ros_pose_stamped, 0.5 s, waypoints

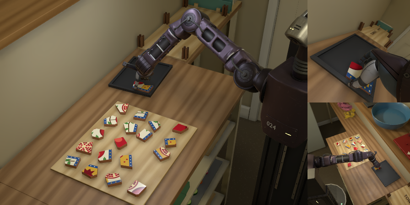R 85 -698 37, 14 -26 -96, -88 -47 0, 39, tips 14 4 105, 13 74 106, 5 38 54, -8 35 47, -18 34 43. Base. Camera 1179 465 1138, -57 -56 -60, -70 71 1
pose: {position: {x: 0.0852, y: -0.6977, z: 0.0372}, orientation: {x: 0.847, y: -0.511, z: 0.127, w: 0.079}}
gripper: {position: 0.0394}
thumb: {thumb_x: 0.0135, thumb_y: 0.0037, thumb_z: 0.1047}
index: {index_x: 0.0126, index_y: 0.0737, index_z: 0.1057}
middle: {middle_x: 0.0053, middle_y: 0.0376, middle_z: 0.0535}
ring: {ring_x: -0.0082, ring_y: 0.0351, ring_z: 0.0471}
little: {little_x: -0.0183, little_y: 0.0344, little_z: 0.0430}
base: {forward: 0.0000, left: 0.0000, turn_left: 0.000}

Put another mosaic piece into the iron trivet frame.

pose: {position: {x: 0.1982, y: -0.6308, z: 0.0603}, orientation: {x: 0.953, y: -0.265, z: 0.144, w: 0.038}}
gripper: {position: 0.0378}
thumb: {thumb_x: 0.0129, thumb_y: 0.0049, thumb_z: 0.1048}
index: {index_x: 0.0126, index_y: 0.0740, index_z: 0.1057}
middle: {middle_x: 0.0054, middle_y: 0.0367, middle_z: 0.0625}
ring: {ring_x: -0.0082, ring_y: 0.0341, ring_z: 0.0549}
little: {little_x: -0.0172, little_y: 0.0327, little_z: 0.0497}
